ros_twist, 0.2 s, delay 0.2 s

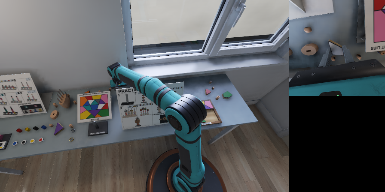R 790 174 57, 0 0 -100, 21 98 0, 36. Camera 140 298 898, 51 -26 -82, -45 -89 1

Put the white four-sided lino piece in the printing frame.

twist: {linear: {x: -0.044, y: -0.053, z: 0.082}, angular: {x: -0.01, y: 0.01, z: 0.20}}
gripper: {position: 0.034}
